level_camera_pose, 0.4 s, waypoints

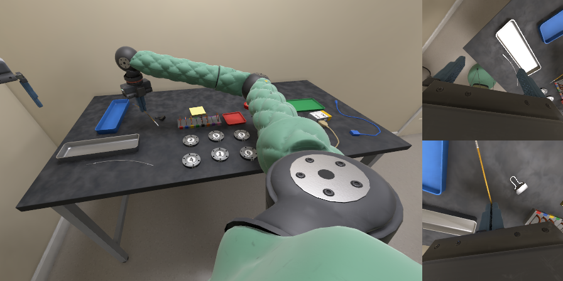R -308 395 670, 0 100 0, 73 0 68, 2. L -543 242 395, 0 100 0, 65 0 76, 110. Camera 491, 0 66 75, 100 -1 0
R423599418500600500573500568002 L364560349500600500565500576110

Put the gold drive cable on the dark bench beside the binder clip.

R423612418500600500573500568000
